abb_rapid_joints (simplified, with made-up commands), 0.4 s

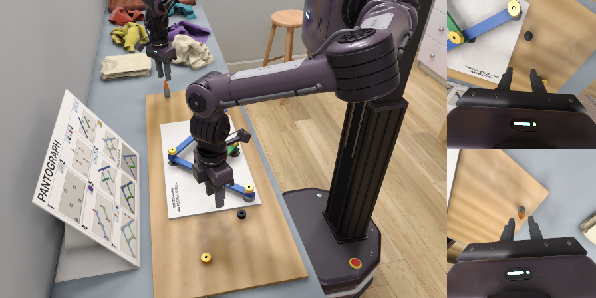R joints 99 44 -125 74 -64 14 81, 557 -343 884, 0 0 -100, 65 -76 0, 29. L joints 102 56 -122 99 -67 3 -30, 471 310 890, 0 -1 -100, -32 95 -1, 37. Torso joints 756. Base. Camera 540 924 1541, -12 -77 -63, -98 18 -3
T_ROB_R: MoveAbsJ [99.4,44.0,-124.6,74.3,-64.1,13.7,81.1], v10, fine, tool0;
T_ROB_R: g_MoveTo 28.7;
T_ROB_L: MoveAbsJ [102.1,56.0,-121.9,99.1,-67.1,3.4,-29.7], v10, fine, tool0;
T_ROB_L: g_MoveTo 37.4;
Set_torso [755.6];
Set_base [0.0,0.0,0.0];

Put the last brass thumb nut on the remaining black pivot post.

T_ROB_R: MoveAbsJ [99.8,44.1,-124.5,74.5,-64.5,13.8,81.1], v10, fine, tool0;
T_ROB_L: MoveAbsJ [102.5,57.4,-124.4,87.3,-66.3,7.7,-25.5], v200, fine, tool0;
Set_torso [752.6];
Set_base [-0.2,-0.1,0.0];
